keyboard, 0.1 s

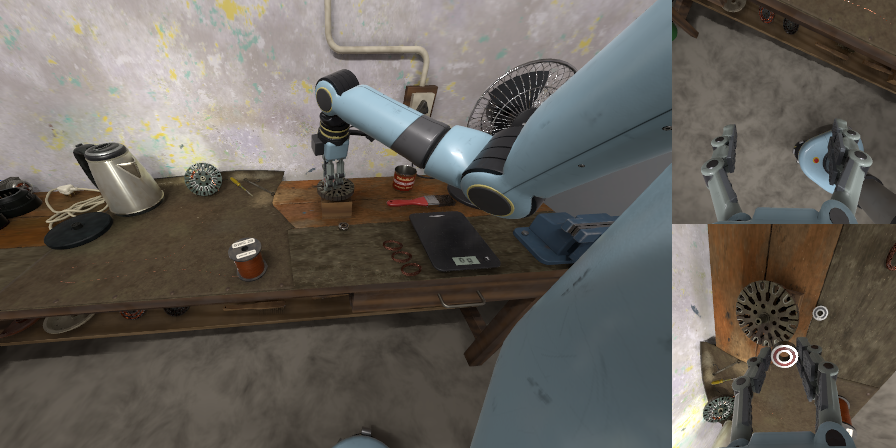R -17 329 561, -9 96 26, 33 28 -90, 33. L -479 311 -5, -15 92 36, 90 -3 44, 104. Camera 472, 0 65 76, 100 0 0

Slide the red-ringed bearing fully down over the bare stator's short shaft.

R> d4 f1 w13 k3 l1 x9
